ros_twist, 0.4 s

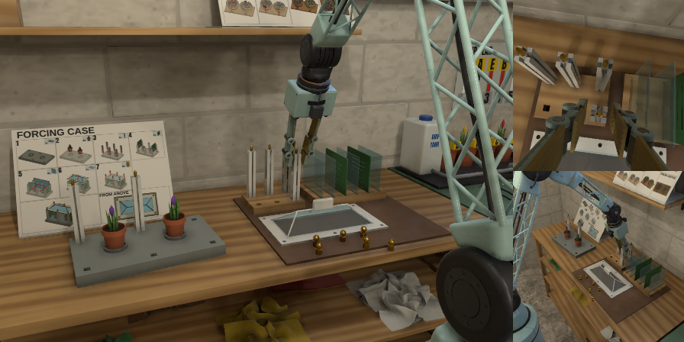R 596 -510 170, 26 -22 -94, -65 -76 0, 38. Camera 74 658 550, 47 -83 -32, -87 -49 1

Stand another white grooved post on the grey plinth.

twist: {linear: {x: 0.000, y: 0.000, z: 0.000}, angular: {x: 0.00, y: 0.00, z: -0.02}}
gripper: {position: 0.000}
